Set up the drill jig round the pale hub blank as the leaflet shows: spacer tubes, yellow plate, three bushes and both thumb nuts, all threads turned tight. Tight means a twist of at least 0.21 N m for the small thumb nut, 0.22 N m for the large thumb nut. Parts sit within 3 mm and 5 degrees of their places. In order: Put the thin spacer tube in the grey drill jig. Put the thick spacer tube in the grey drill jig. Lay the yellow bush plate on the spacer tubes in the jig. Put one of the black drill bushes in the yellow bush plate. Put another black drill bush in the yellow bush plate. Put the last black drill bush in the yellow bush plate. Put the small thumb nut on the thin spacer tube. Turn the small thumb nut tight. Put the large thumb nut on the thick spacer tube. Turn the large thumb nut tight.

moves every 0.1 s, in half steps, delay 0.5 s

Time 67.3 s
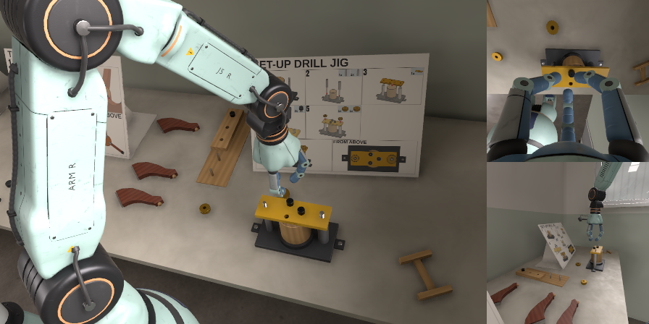C548 R485676390504600504570500429026t500479646i518510647m482511647e437548353

R446504599512470493500
R448512603504470495500
R448520603502468495500
R452530603502468495500
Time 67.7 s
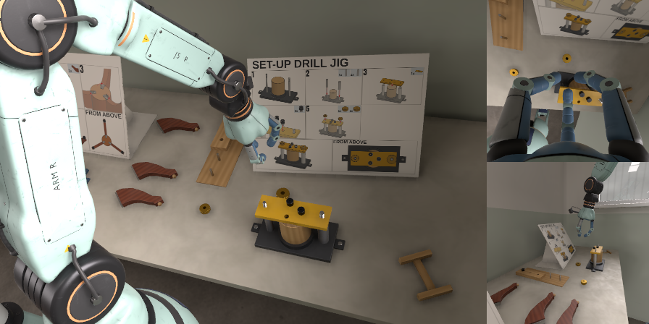C548 R475669409517596521582499443026t500479646i518510647m482511647e427544350

R455538603501470497500
R463544601495472498500
R470550602488472500500
R479554597480476502500
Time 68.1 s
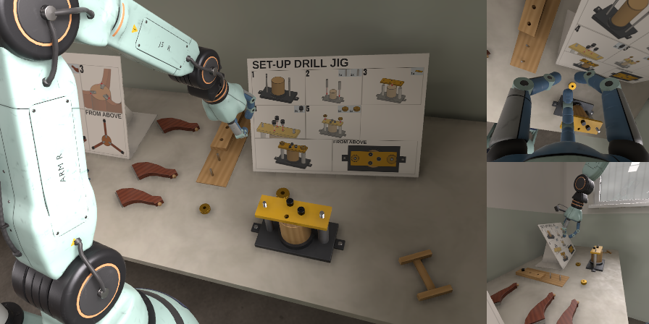C548 R464670431517593533593496463026t500479646i518510647m481511647e426547357

R486556593472478504500
R492560592469480506500
R496562587469482506500
R497568573473484506500
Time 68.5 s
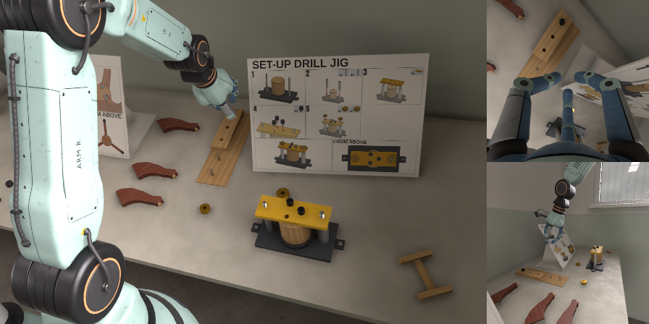C548 R454677453512593535599493485026t500479646i518510647m481511647e427556373

R499572560480488505500
R500560537490494503500
R501546518498498501500
R501524506
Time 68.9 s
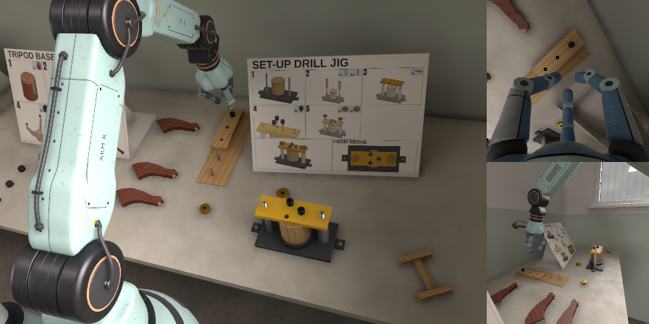C548 R450689473505598517600495503026t500479646i518510647m481511647e429577394

hold
R501500502500500500500
hold
hold
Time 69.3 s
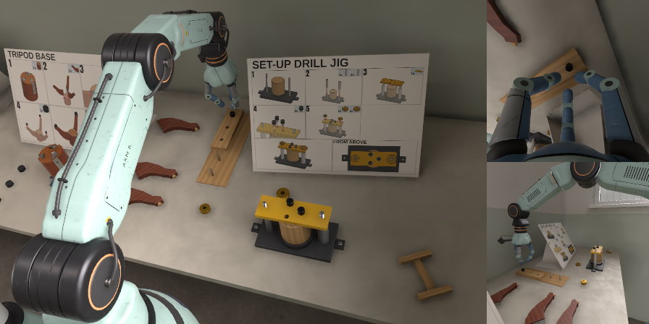C548 R450704485500600500599500513026t500479646i518510647m481511647e431605407

R498518501
R497536504
R499538503
R501526502
